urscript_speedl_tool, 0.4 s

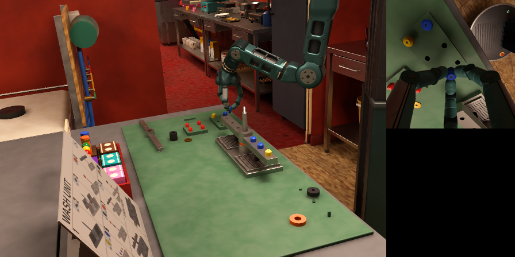R 100 515 1517, 0 100 1, 63 1 -78, 13, tips 0 -14 151, 14 8 152, -13 7 152. Base. Camera 1487, -3 37 93, 100 9 0

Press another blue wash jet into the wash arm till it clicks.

speedl(in_tool([-0.126, 0.169, -0.085, -0.01, 0.01, 0.00]), a=5)
rq_move(255)
set_thumb([0.000, 0.000, 0.000])
set_index([0.000, 0.000, 0.000])
set_middle([0.000, 0.000, 0.000])
set_base([0.000, 0.000, 0.000])
